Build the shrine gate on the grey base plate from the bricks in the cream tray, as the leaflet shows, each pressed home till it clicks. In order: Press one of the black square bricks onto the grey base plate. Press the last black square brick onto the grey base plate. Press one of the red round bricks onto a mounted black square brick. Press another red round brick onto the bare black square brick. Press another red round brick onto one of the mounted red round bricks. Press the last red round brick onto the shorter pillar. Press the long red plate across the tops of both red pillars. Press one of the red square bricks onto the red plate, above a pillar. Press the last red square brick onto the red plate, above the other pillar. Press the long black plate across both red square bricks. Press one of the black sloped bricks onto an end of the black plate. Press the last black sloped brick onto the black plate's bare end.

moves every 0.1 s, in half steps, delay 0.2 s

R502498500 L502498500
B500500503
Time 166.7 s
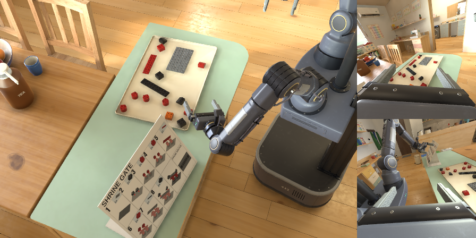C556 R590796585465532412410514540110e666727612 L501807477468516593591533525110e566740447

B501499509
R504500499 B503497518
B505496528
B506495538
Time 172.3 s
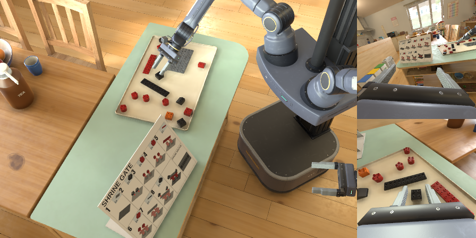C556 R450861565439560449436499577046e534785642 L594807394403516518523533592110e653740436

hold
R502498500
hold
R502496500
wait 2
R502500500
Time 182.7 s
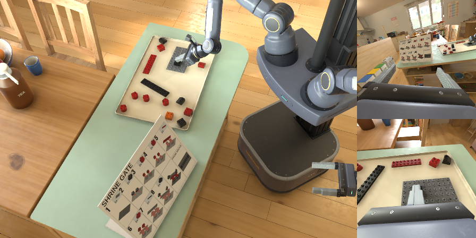C556 R474864585426562525532500595000e526781633 L594807394403516518523533592110e652740436

R505540505496500489500
hold
R498502502500500500510
R498502502500500500505
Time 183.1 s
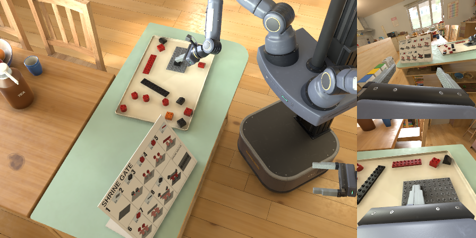C556 R474864585425562525532501595000e526782633 L594808394403515518523533592110e652740436

L500498502
hold
hold
R500486498
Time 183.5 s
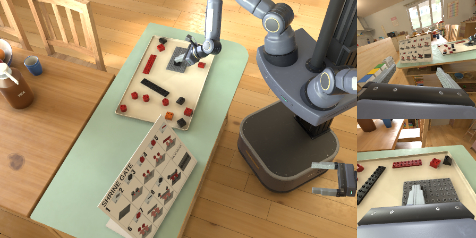C556 R473864585425561525532501595000e526781632 L594808394403516518523533592110e652741436

R500470490500496498540
R502466462500488500540
R504474433500480500540
R504488411500474500540
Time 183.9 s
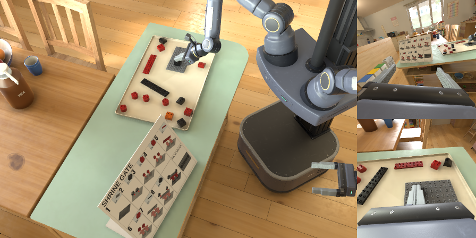C556 R473860583425562523530500595000e526779632 L594808394403516518523533592110e652741436

R504498399500470500540
R505504395500470500531
R506504393500470500500e465528452
R505504395500468502500
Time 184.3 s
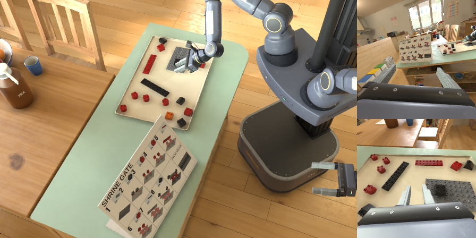C556 R474859563422562508511500599037e522778625 L594808394403516518523533592110e652740436

R506506393498468502500
R507506395498470500500
R508504393500468500500
R507504395500468500500
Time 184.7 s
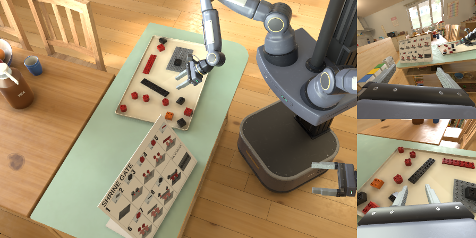C556 R475860540422561490488501599046e515783614 L594808394403516518523533592110e653740436

R507504395500468500500
R507506395498470500500
R509504398498470502500
R510504404498472502500
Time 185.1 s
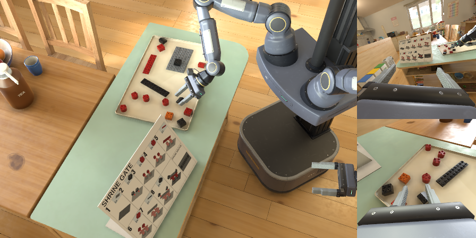C556 R476861517426561473466500594046e510786602 L594808394403516518523533592110e653740436

R506502420500476500500
R505502438500480500500
R505502456500486500500
R502500478498492500500
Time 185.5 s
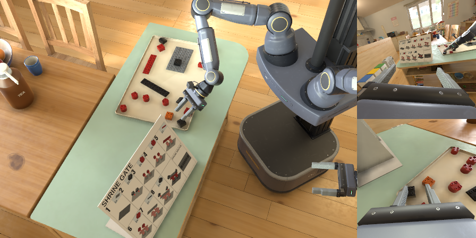C556 R477862498432561459449500586046e508789591 L594808394403516518523533592110e653740436

R501498494
hold
hold
R502518502
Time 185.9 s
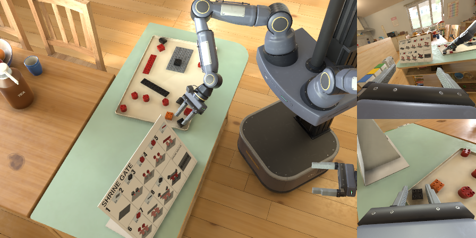C556 R478862493434561455444501583046e507790588 L594808394403516518523533592110e653740436

R502534502
R502534502
R502522502
R502512502
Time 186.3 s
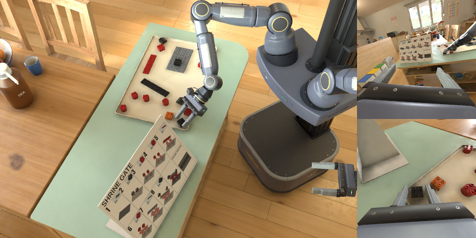C556 R478867493434561455444501583046e507793588 L594808394403516518523533592110e653740436

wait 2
R502498502500500500460
R502498502500500500460
R502498500500500500460
hold
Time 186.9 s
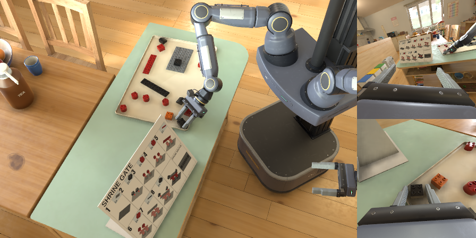C556 R478870493434561455444501583046e507795587 L594808394403516518523533592110e653740436

R500500502500500500465
hold
hold
hold
hold
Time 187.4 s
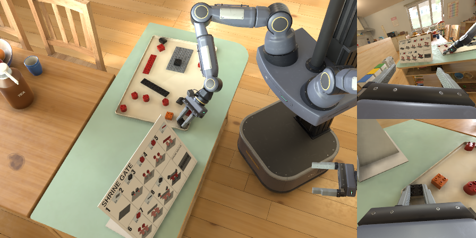C556 R478869493434561455444501583031e507795587 L594808394403516518523533592110e653740436

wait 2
R499478504
R500458510500502500500
R501448535500508500500
R501452566500516502500
R499468594500522500500
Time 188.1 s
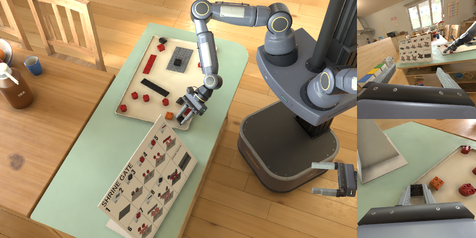C556 R478864495434561456445501584031e507792588 L594808394403516518523533592110e653740436

R499482612500528500500e515482566
R498494618500530500500
R500498620500530500500
R500500620500530500500
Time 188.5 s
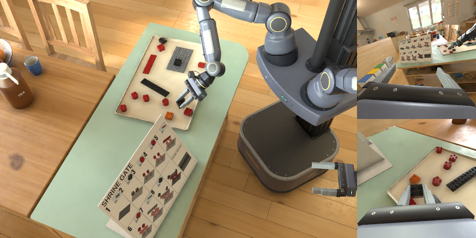C556 R478858515427561468461501592031e510785600 L594808394403516518523533592110e653740436

R500500620500530500500
R500500618500530500500
R501500623502530500500
R501500623502530500500
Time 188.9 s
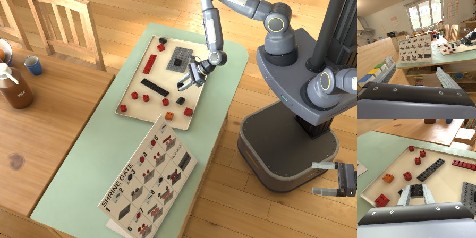C556 R478858540422561485481501598031e515782614 L594808394403516518523533592110e653740436

R502500619500530500500
R502500617500530500500
R502500619500528500500e550480555
R504500619500528500500e552480554
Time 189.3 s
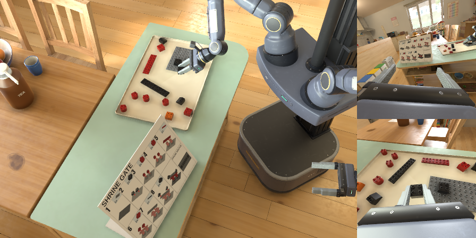C556 R478858566421561502503501600031e523777627 L594808394403516518523533592110e653740436

R504502617500528500500e550482545
R503510605500526500500e540490535
R504520589500522500500e529504528
R503530554500514500500e510522520
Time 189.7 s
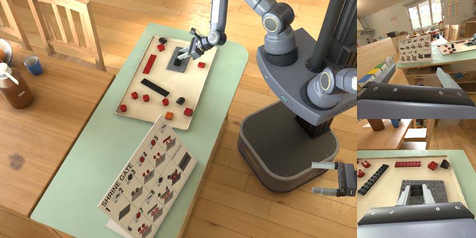C556 R479859588423561516521501598031e534773638 L594807394403516518523533592110e653740436

R501536523500506500500
R501526506
R502508500
hold
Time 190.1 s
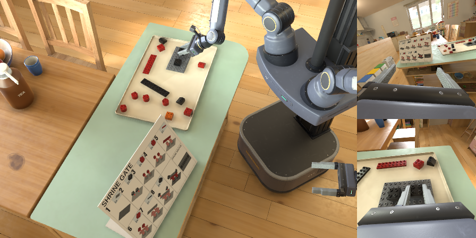C556 R479866601425561525532501595031e537777643 L594808394403516518523533592110e653740436

R502498500
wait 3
R502498500
hold
hold
R500502500
R500506500
R500506500
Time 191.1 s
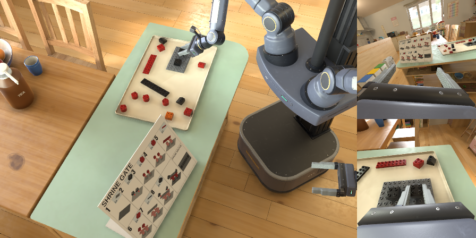C556 R479866601425561525532501595031e537778643 L594808394403516518523533592110e653740436

R502504500500502500500
R502510502500502498500
R502516500499500496500
R502520500
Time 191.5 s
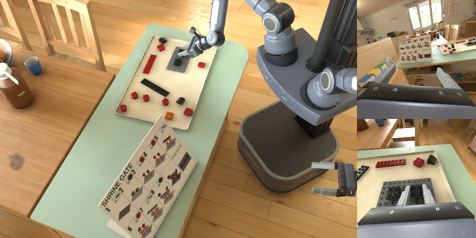C556 R479867601425561525532501595031e536779643 L594808394403516518523533592110e653740436

R502524500497500493500
R502522500
hold
hold
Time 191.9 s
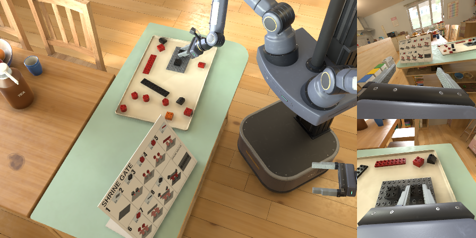C556 R479868601425561526533500595031e535780643 L594808394403516518523533592110e653740436

hold
R502510500498500498500
R502502502500500500515
R502500500
hold
